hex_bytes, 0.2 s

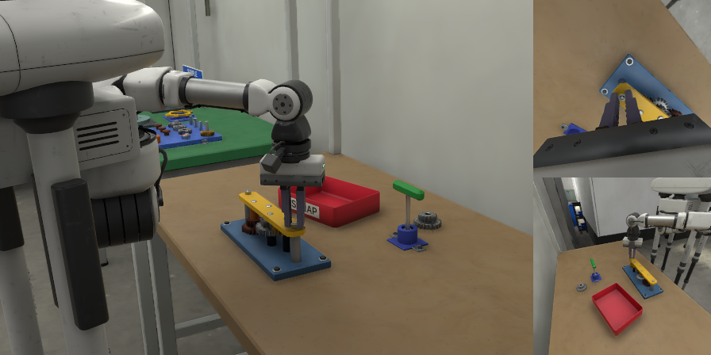R 30 420 1075, 0 100 0, -97 0 23, 12. Base. Camera 1340, -2 30 95, 100 5 0

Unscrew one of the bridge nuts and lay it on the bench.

7FA8067FE8028042DFEAC800800800
